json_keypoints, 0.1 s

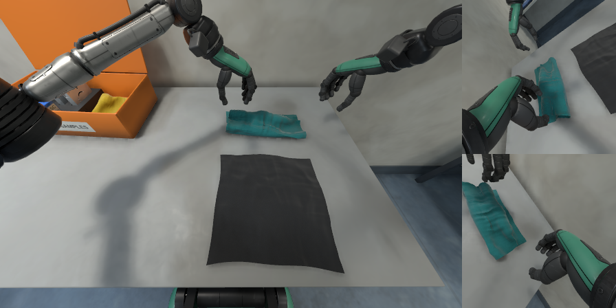R 584 -293 103, -2 -1 -100, 90 43 -2, 42, tips 15 18 124, 21 75 125, 4 75 125, -13 75 121, -28 78 109. L 590 -14 104, 0 2 -100, -18 98 1, 46, tips 15 -16 124, 21 -77 125, 4 -77 126, -13 -78 121, -27 -80 110. Base. Head 0 38. Camera 197 0 368, 60 0 -80, 0 -100 0
{"right": {"points": [586.1, -292.4, 222.7, 556.1, -306.6, 103.3, 611.9, -280.0, 102.1], "thumb": [14.9, 18.4, 124.2], "index": [21.2, 75.0, 125.2], "middle": [3.9, 75.3, 125.1], "ring": [-12.8, 75.3, 121.3], "little": [-27.9, 77.6, 109.2]}, "left": {"points": [589.0, -15.8, 224.0, 583.6, 18.2, 104.5, 595.4, -46.2, 103.6], "thumb": [14.5, -16.4, 124.3], "index": [21.2, -77.0, 125.4], "middle": [3.7, -76.9, 125.8], "ring": [-12.8, -77.8, 121.4], "little": [-27.4, -79.7, 109.5]}, "base": [0.0, 0.0, 0.000], "head": [-0.001, 0.665]}

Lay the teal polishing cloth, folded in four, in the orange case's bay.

{"right": {"points": [586.1, -292.5, 222.6, 556.0, -306.7, 103.3, 612.0, -280.0, 102.1], "thumb": [14.9, 18.1, 124.2], "index": [21.2, 75.1, 125.2], "middle": [3.9, 75.4, 125.1], "ring": [-12.8, 75.4, 121.3], "little": [-27.9, 77.8, 109.2]}, "left": {"points": [589.3, -21.9, 220.6, 584.5, 12.3, 101.1, 595.2, -52.4, 100.1], "thumb": [14.6, -16.2, 124.3], "index": [21.1, -76.3, 125.4], "middle": [3.7, -77.0, 125.8], "ring": [-12.8, -76.9, 121.4], "little": [-27.4, -78.8, 109.5]}, "base": [0.0, -0.1, 0.000], "head": [0.001, 0.665]}
